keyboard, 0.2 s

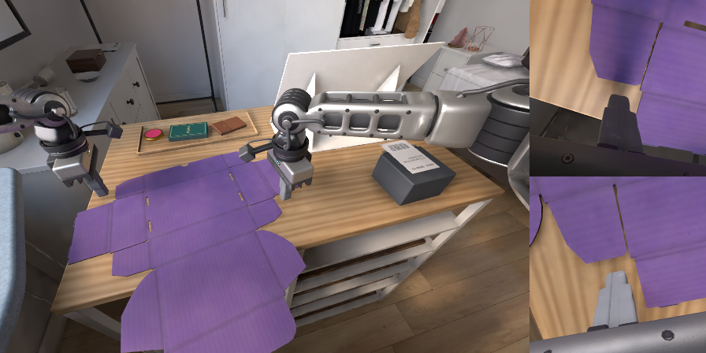R 49 394 348, 0 100 0, -41 0 91, 0. L -386 394 358, 0 100 0, 41 0 -91, 0. Base. Head -8 44. Camera 1238, 0 70 72, 100 0 0

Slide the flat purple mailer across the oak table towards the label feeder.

R> a6 f10 L> d6 f10 s2
